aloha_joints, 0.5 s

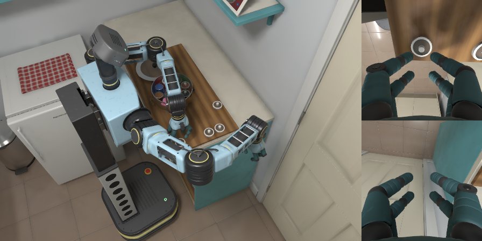R joints -24 110 13 101 -76 69 106, 455 -443 150, 11 0 -99, 0 100 0, 26, tips 19 -21 131, 19 21 131, -19 21 131, -19 -21 131. L joints 89 -12 -97 98 -92 78 103, 257 -165 99, -2 -9 -100, 99 -12 -1, 26, tips 18 21 131, 19 -21 131, -19 -21 131, -19 21 131. Torso joints 753. Base. Camera -129 -873 1337, 28 51 -81, 85 -53 -4
[1.561, -0.203, -1.691, 1.704, -1.610, 1.358, 1.793, 0.23, 0.018, 0.021, 0.131, 0.019, -0.021, 0.131, -0.019, -0.021, 0.131, -0.019, 0.021, 0.131, -0.420, 1.916, 0.234, 1.765, -1.330, 1.207, 1.848, 0.24, 0.019, -0.021, 0.131, 0.019, 0.021, 0.131, -0.019, 0.021, 0.131, -0.019, -0.021, 0.131, 0.753, 0.000, 0.000, 0.000]

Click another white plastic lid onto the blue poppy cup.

[1.539, -0.251, -1.716, 1.660, -1.640, 1.327, 1.815, 0.23, 0.018, 0.021, 0.131, 0.019, -0.021, 0.131, -0.019, -0.021, 0.131, -0.019, 0.021, 0.131, -0.420, 1.914, 0.235, 1.764, -1.329, 1.207, 1.847, 0.23, 0.019, -0.021, 0.130, 0.019, 0.021, 0.130, -0.019, 0.021, 0.130, -0.019, -0.021, 0.130, 0.753, 0.000, 0.000, 0.000]
